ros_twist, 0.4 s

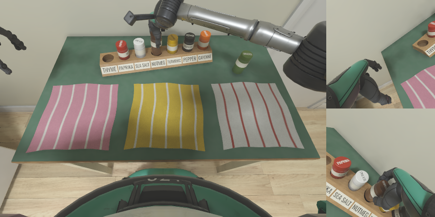R 634 28 98, 14 3 -99, 96 24 14, 37, tips 15 18 124, 23 69 125, 6 70 125, -10 43 56, -22 42 51. L 470 456 158, 1 0 -100, -100 -8 -1, 84, tips 15 3 124, 23 -96 126, 7 -96 125, -10 -40 66, -21 -39 60. Base. Head 0 55. Camera 121 0 482, 47 0 -88, 0 -100 0

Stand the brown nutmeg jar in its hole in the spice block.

right_twist: {linear: {x: 0.001, y: 0.000, z: -0.024}, angular: {x: 0.00, y: 0.00, z: 0.00}}
right_gripper: {position: 0.022}
right_thumb: {thumb_x: 0.000, thumb_y: 0.000, thumb_z: 0.000}
right_index: {index_x: 0.000, index_y: 0.000, index_z: 0.000}
right_middle: {middle_x: 0.000, middle_y: 0.000, middle_z: 0.000}
right_ring: {ring_x: 0.000, ring_y: 0.000, ring_z: 0.000}
right_little: {little_x: 0.000, little_y: 0.000, little_z: 0.000}
left_twist: {linear: {x: 0.000, y: 0.000, z: 0.000}, angular: {x: 0.00, y: 0.00, z: 0.00}}
left_gripper: {position: 0.084}
left_thumb: {thumb_x: 0.000, thumb_y: 0.000, thumb_z: 0.000}
left_index: {index_x: 0.000, index_y: 0.000, index_z: 0.000}
left_middle: {middle_x: 0.000, middle_y: 0.000, middle_z: 0.000}
left_ring: {ring_x: 0.000, ring_y: 0.000, ring_z: 0.000}
left_little: {little_x: 0.000, little_y: 0.000, little_z: 0.000}
cmd_vel: {linear: {x: 0.000, y: 0.000}, angular: {z: 0.000}}
head: {pan: 0.00, tilt: 0.00}
